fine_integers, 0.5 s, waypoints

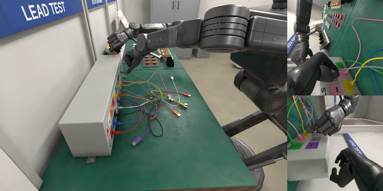R 734 -198 173, 80 29 -52, -9 92 38, 6, tips 17 31 106, 18 62 108, 6 43 74, -10 40 66, -21 39 59. L 629 -99 98, 56 0 -83, 1 100 0, 0, tips 15 -38 125, 16 -53 126, 6 -43 74, -10 -40 66, -21 -39 59. Base. Camera 572 623 431, -2 -83 -56, -100 4 -2
73420,-19825,17284,1220,21536,4698,635,1724,3149,10644,1781,6236,10781,603,4332,7394,-960,4024,6615,-2141,3871,5927,62871,-9909,9775,66,25472,-32,0,1514,-3799,12515,1634,-5290,12600,631,-4339,7392,-993,-3998,6594,-2143,-3935,5922,0,0,0

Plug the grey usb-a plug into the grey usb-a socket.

73391,-19787,17306,1217,21535,4700,609,1738,3093,10651,1794,6249,10751,572,4330,7350,-962,4028,6631,-2091,3881,5889,63476,-9977,9664,62,25468,-24,6,2492,-9462,8213,3019,81,7708,631,-4339,7092,-993,-3998,6294,-2047,-3937,5582,-3,-1,-2
